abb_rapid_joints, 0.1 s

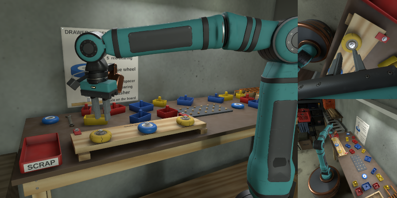R joints -52 -4 101 -7 86 114, 418 413 131, 7 -12 -99, 88 48 0, 29. Base. Camera -185 670 345, 78 -58 -24, -59 -80 1
MoveAbsJ [-52.2,-3.9,100.9,-7.5,86.0,114.0], vmax, fine, tool0;
g_MoveTo 28.6;
Set_base [0.0,0.0,0.0];

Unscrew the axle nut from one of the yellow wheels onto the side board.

MoveAbsJ [-48.2,-3.5,103.0,-0.5,80.6,117.9], vmax, fine, tool0;
Set_base [-0.1,-0.1,0.0];
